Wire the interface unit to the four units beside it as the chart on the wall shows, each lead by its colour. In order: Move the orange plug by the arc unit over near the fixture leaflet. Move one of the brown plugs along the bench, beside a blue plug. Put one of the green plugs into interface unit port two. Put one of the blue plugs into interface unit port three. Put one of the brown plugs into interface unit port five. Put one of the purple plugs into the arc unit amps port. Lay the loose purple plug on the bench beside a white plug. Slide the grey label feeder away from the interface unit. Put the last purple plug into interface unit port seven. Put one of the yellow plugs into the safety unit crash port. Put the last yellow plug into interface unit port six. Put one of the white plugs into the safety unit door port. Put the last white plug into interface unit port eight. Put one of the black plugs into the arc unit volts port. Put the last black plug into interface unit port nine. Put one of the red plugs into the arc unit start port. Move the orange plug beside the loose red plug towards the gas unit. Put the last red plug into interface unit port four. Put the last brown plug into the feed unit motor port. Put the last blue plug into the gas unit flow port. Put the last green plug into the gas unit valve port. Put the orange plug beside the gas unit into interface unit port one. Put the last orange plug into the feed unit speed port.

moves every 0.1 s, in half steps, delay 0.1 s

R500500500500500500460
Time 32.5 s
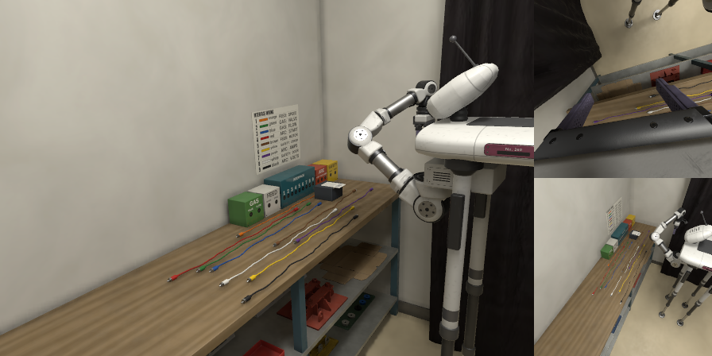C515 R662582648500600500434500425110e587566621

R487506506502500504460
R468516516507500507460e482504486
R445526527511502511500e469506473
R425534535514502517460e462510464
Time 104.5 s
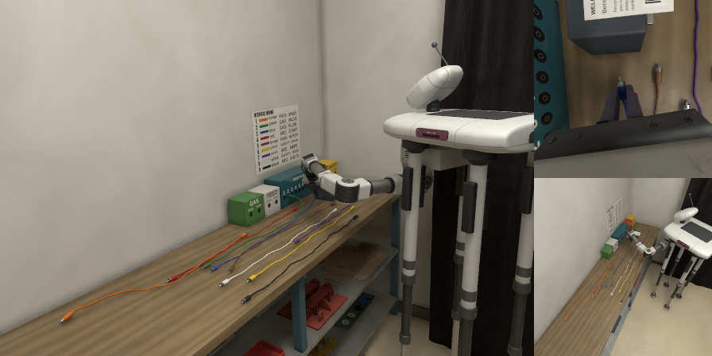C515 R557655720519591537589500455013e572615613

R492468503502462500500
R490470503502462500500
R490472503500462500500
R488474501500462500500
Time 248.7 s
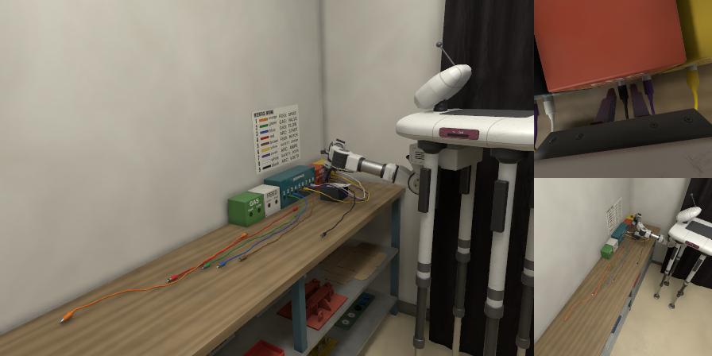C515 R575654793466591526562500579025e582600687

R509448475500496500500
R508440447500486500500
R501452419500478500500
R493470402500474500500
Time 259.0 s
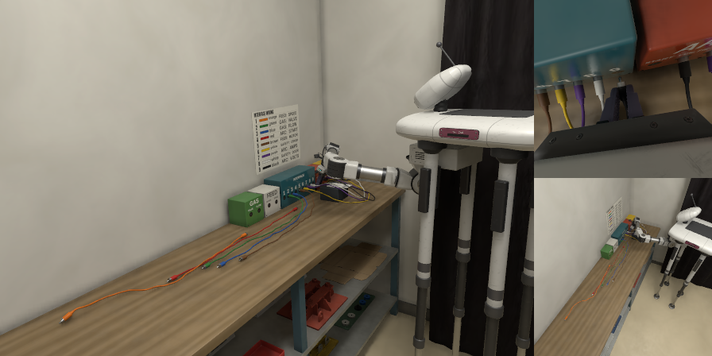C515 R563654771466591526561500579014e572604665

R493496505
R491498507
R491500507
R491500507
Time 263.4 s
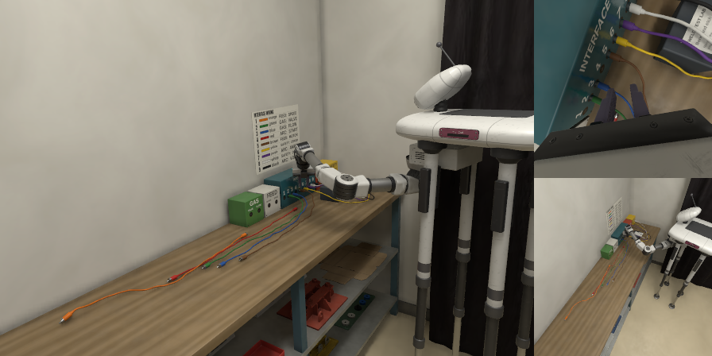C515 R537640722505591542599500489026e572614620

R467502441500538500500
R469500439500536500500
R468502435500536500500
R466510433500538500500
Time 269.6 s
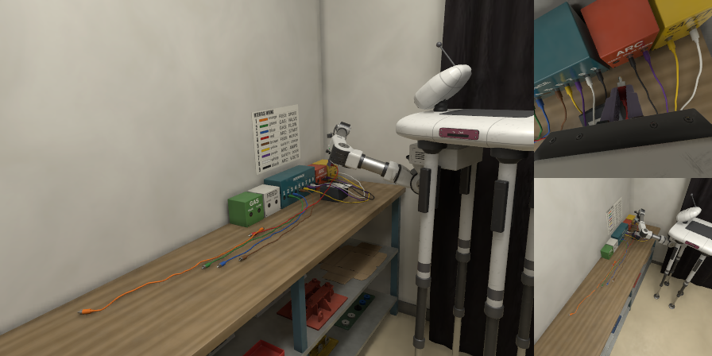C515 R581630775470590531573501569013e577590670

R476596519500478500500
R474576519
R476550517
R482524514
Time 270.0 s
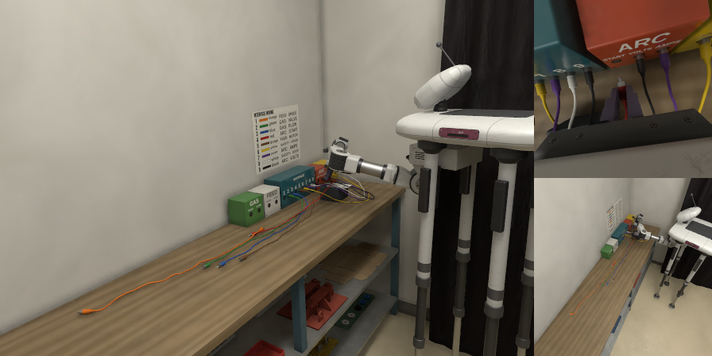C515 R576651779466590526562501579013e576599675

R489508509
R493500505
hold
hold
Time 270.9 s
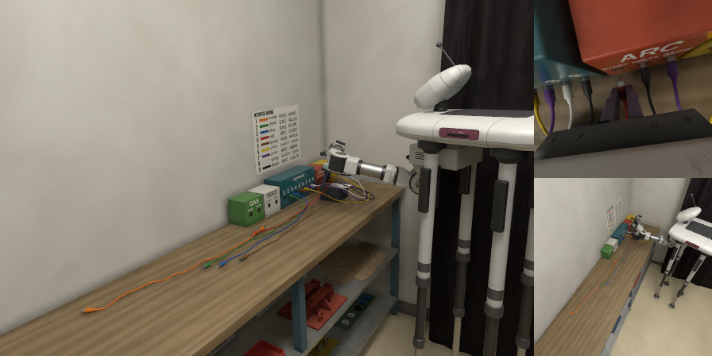C515 R573654782466590526562500579013e577601677

R491500507
R491500507
R491500507
R491500507
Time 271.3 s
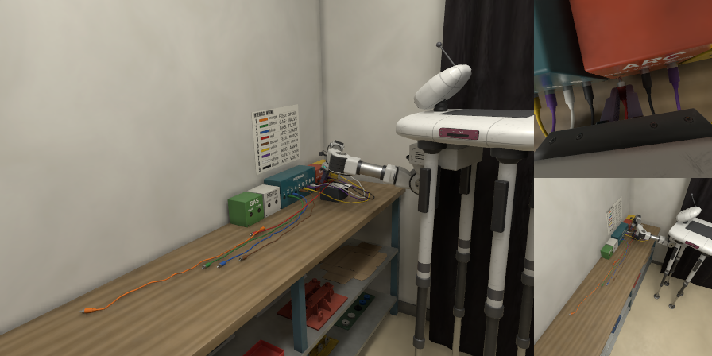C515 R571654783466590526561500579013e577601678

R491500507
R489500509
R487500510
R485500512
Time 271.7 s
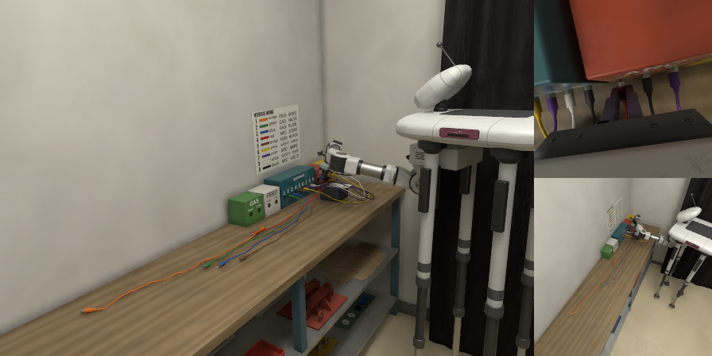C515 R570654784467591525561501579013e577602679

R483500512
R483500512
R500500500502500502500
hold
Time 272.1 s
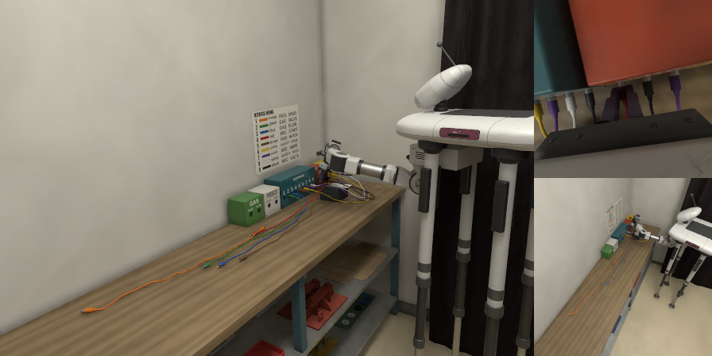C515 R569654785467591524561501579013e578602680

hold
R498500500
hold
hold
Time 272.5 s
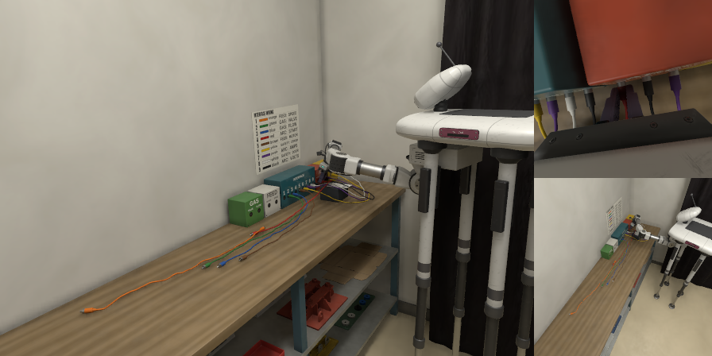C515 R569654785466591525561501579013e578602680

R500500500
R502500498
hold
hold
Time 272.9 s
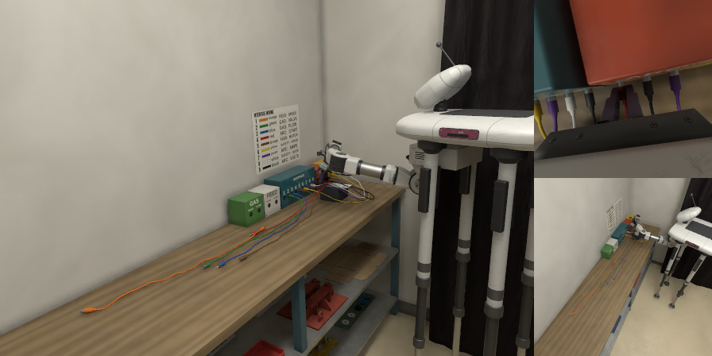C515 R569654785466590526561500579013e577602679

R500500500
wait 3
R500500500500500500514
R500500500500500500513
hold
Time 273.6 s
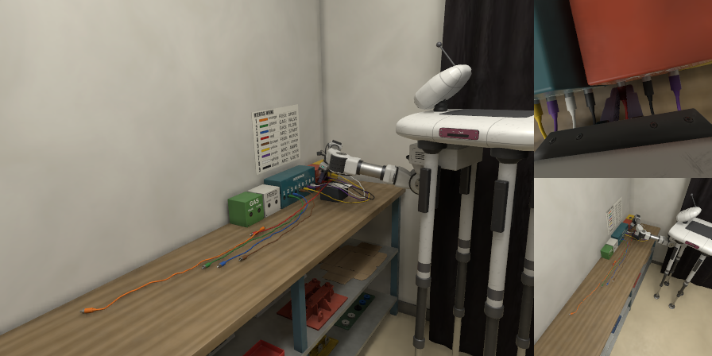C515 R569654785466591526561500579013e577602680

hold
R502492498
R509472493
R522452483
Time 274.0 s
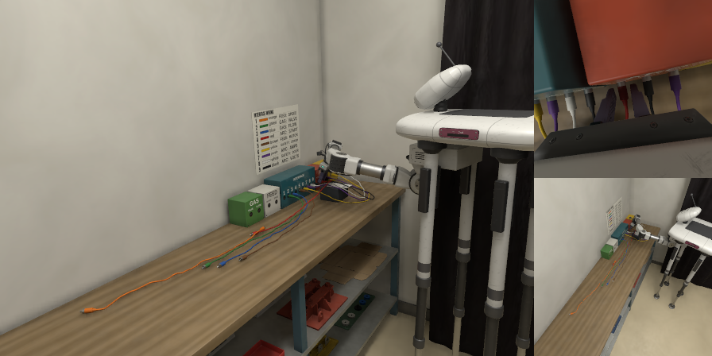C515 R569653785466591526561500579026e578601679

R539444469
R555450457
R568466448
R576482443500500500500
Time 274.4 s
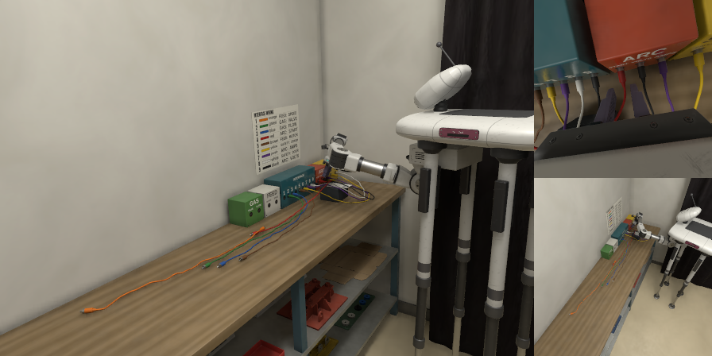C515 R576643779466590526561500579026e577595675

R578494441
R574500443
R559502455
R541502469
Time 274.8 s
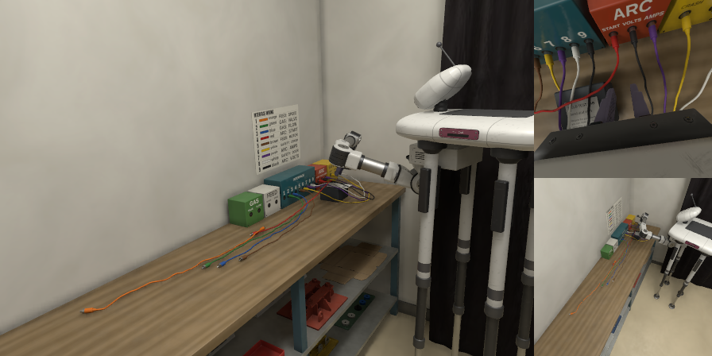C515 R592640767466590527561500579026e577590668

R518502486
hold
R500500500
hold
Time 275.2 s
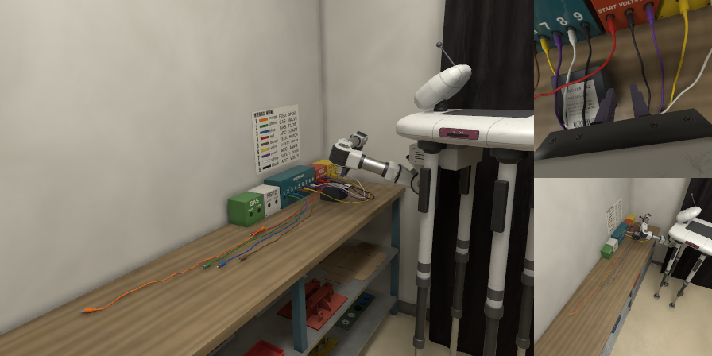C515 R598641762466590526561500579026e576589666

B500501500
B500504502
B500509506
B501516510
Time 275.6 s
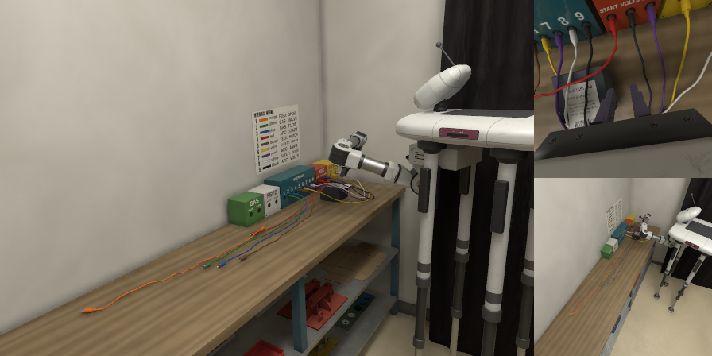C515 R596641762466590526561500579026e576589666

B501522513
B501527515
B500531517
B500534520
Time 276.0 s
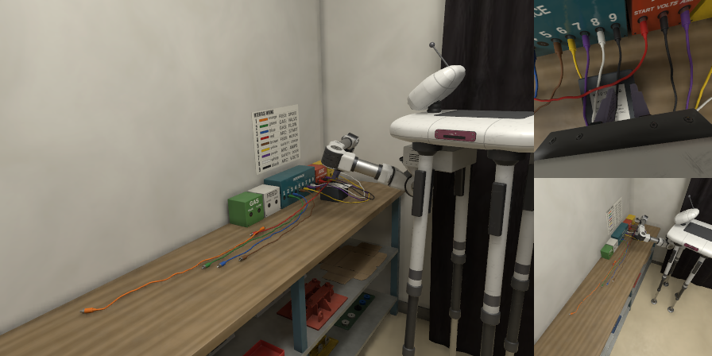C515 R582641752465590524558500582026e567589656

B501537522
B501540524
B501542524
B500543525
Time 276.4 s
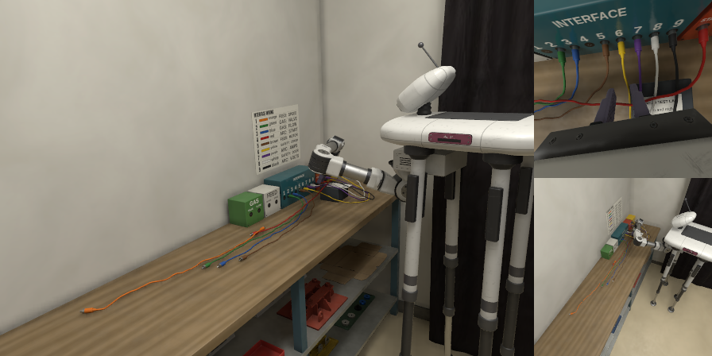C515 R558641734464591522552500585026e550589639

B500543525
B500542525
B501540523
B501538522
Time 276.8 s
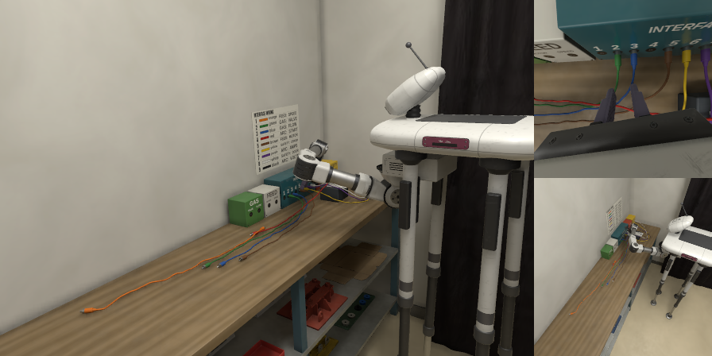C515 R534641713462591519546500589026e533589617

B501535520
B501531518
B500526516
B500522513
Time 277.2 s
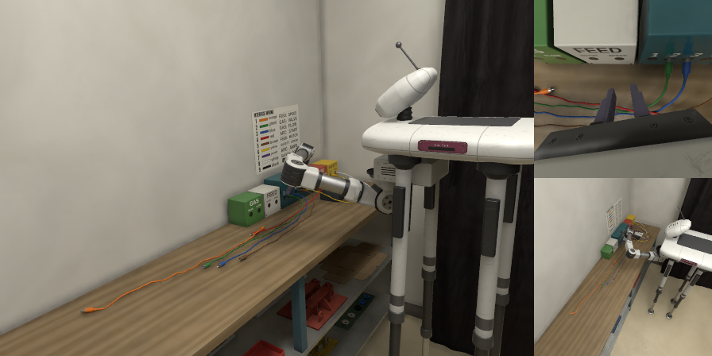C515 R516641695461591517541500591026e520589598

B500517510
B501511506
hold
hold
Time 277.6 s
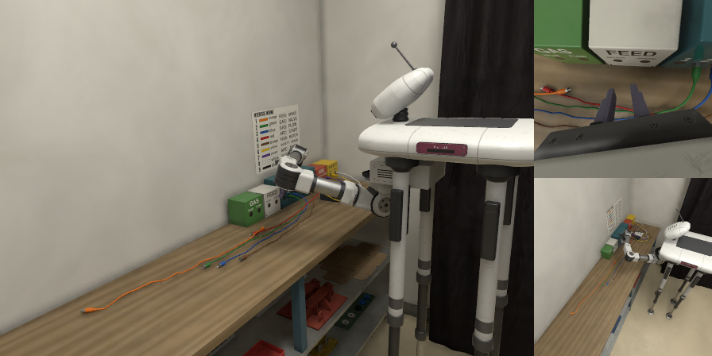C515 R508641686461591516538500592026e514589588

hold
hold
hold
R487500477
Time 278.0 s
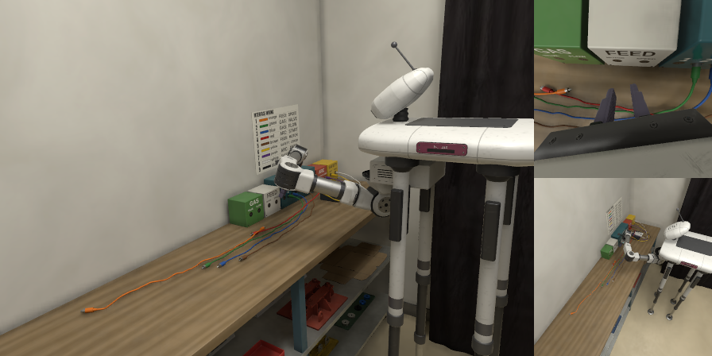C515 R509641687461590516538500592026e514589588

R475500457500498500500
R470500449500486500500
R473500457500472500500
R478500462500464500500
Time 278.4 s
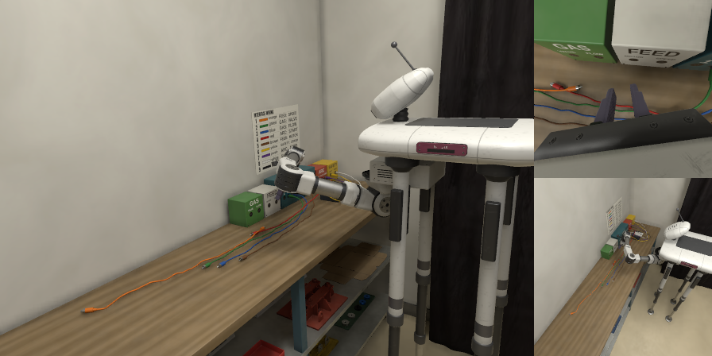C515 R504640678460590514532500595026e514589581

R480500464500460500500
R480500466500460500500
R482500468500460500500
R482500468500460500500
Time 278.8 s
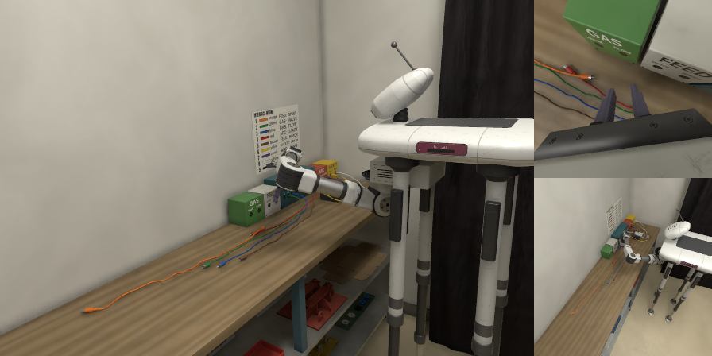C515 R499641671457590502504500600026e515587580

R482500470500460500500
R482500470498460500500
R483500472498462500500
R483502472500462500500
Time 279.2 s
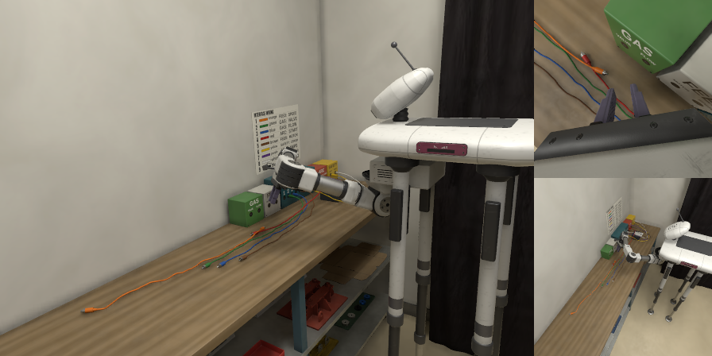C515 R496640664459590489474500597026e516585580

R482502470500460500500
R482504470500460500500
R482504470500460500500
R482508470500460500500
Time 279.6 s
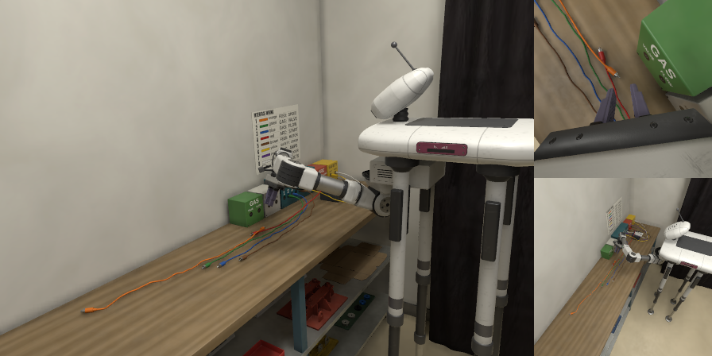C515 R492641658464591478447500585026e516585580

R482510470500462500500
R485518472500462500500
R485524474500462500500
R488528483500468500500e491522507
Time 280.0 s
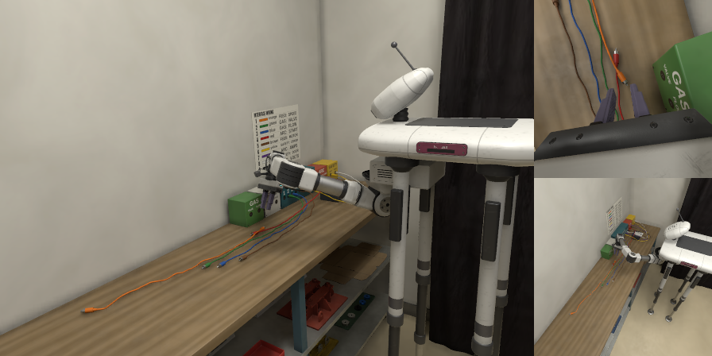C515 R488644652471591469425499566026e516585580

R495530493498476500500
R498528498498486500500
R500522498500496500500
R500512500
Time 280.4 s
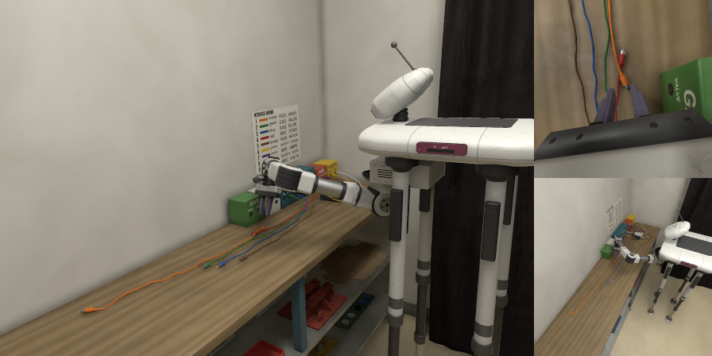C515 R487650650477590464416500554026e514589582

R500504500
hold
hold
R498504498506498495495
R498506496513496490500
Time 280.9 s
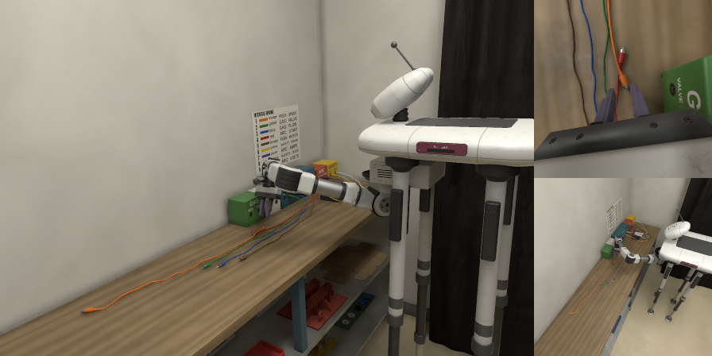C515 R487651650477590464416500555026e514590581

R496508496521494488500
R496510496526494485505
R496512496528494485500
R495512494530494482500
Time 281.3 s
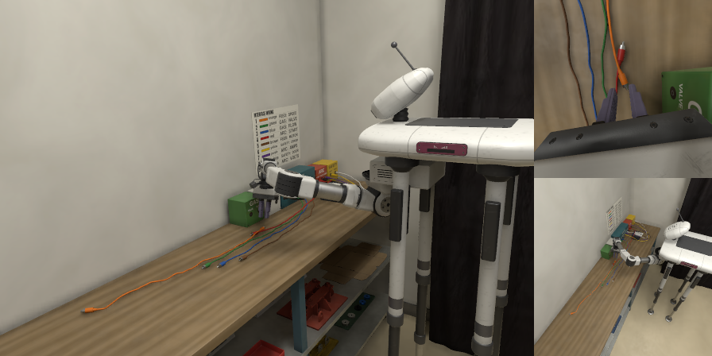C515 R486653649486596476414500551021e514594574

R498510496530494482500
R498510498530492484500
R498512498528492485500
R498512498530494484500
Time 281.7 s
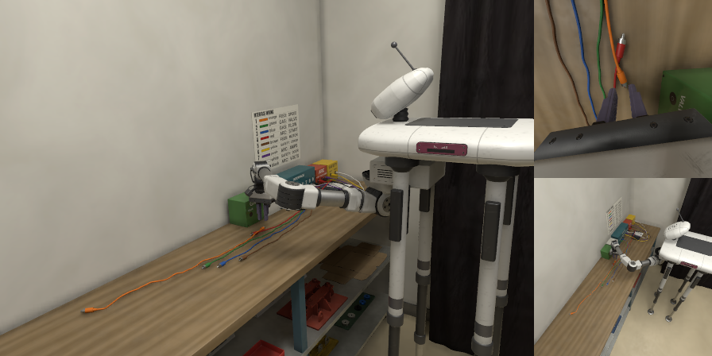C515 R486655649498600498412500547021e514602564

R498512498530494484500
R500512498531492486500
R500514498531492486500
R500514498531494486500
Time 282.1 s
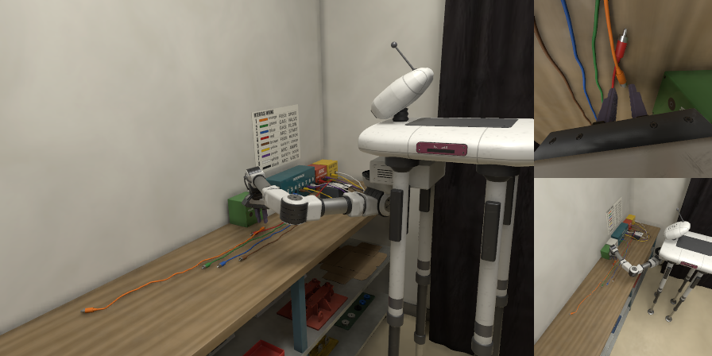C515 R485658648509598520409500542021e516612554

R498516498525494489500
R500518500517496492500
R500522500
R500524500
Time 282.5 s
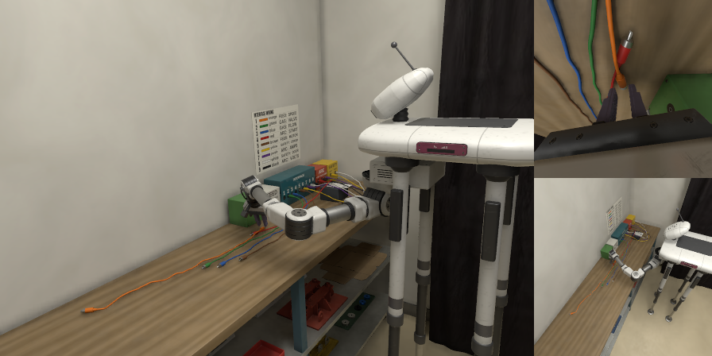C515 R485662648516591538408500538021e519623547

R500518500500500500500
R500510500
hold
hold
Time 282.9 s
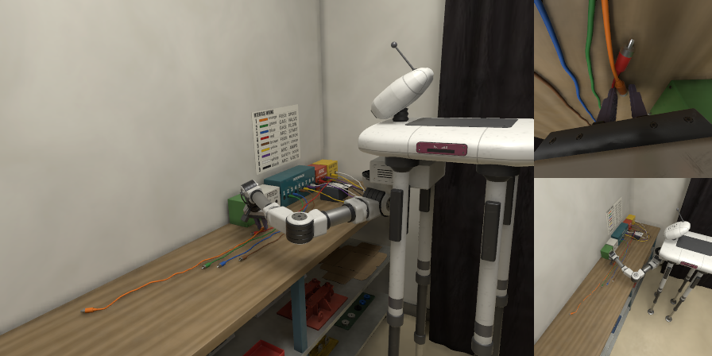C515 R485664648516591539408500538021e519624547

hold
hold
R500502500500500500479
hold
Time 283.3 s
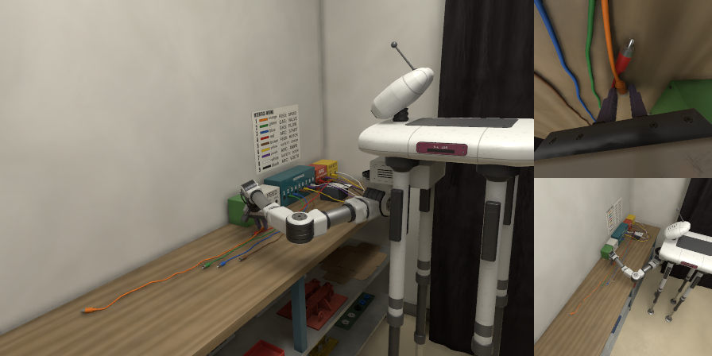C515 R485664648516591539408500538021e519624547

hold
hold
hold
R498494498
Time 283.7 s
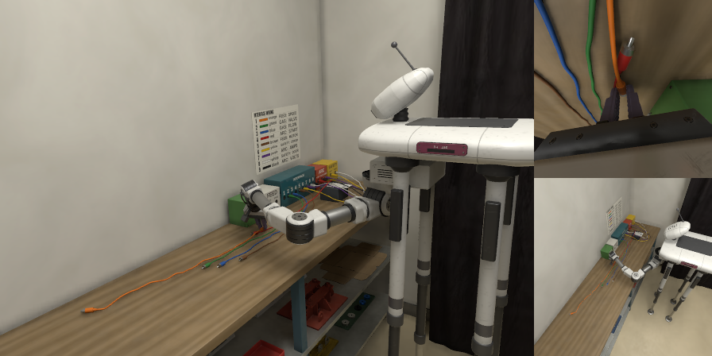C515 R485664648516591539408500538014e519624547

R498480498e500498500
R490466497500502500500
R481458494500506500500
R465466494500510500500
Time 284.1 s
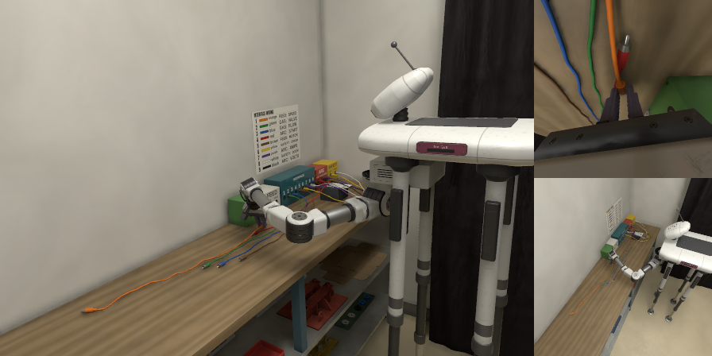C515 R484661648516591539408500539014e519623548

R453482495500512500500
R448502502500514500500
R451518512500514502500
R465530514500510502500
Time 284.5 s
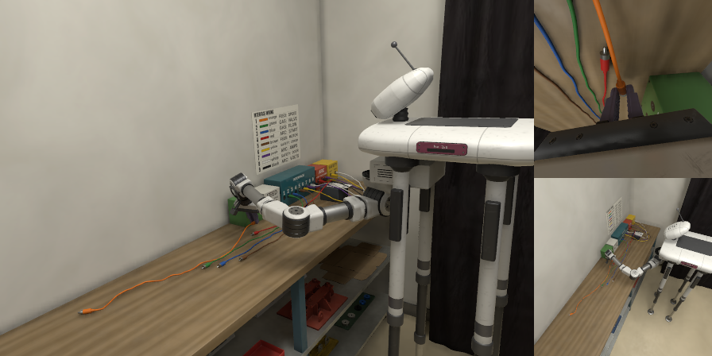C515 R475656647520591537412500547014e516620553

R481534508
R492528503
R498522500
R502516500500502500500
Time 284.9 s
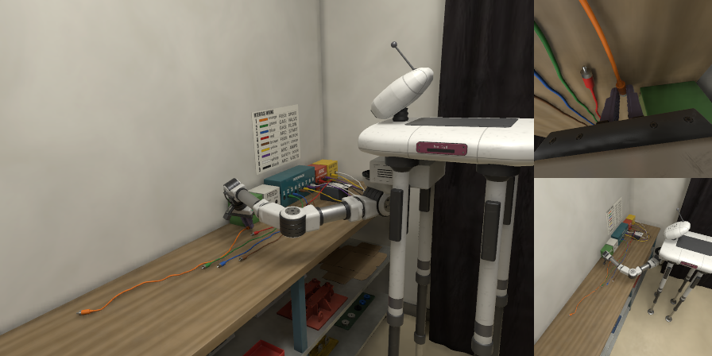C515 R470663649521591536414500551014e514623558

R500510500
R500504500500500500500
hold
hold
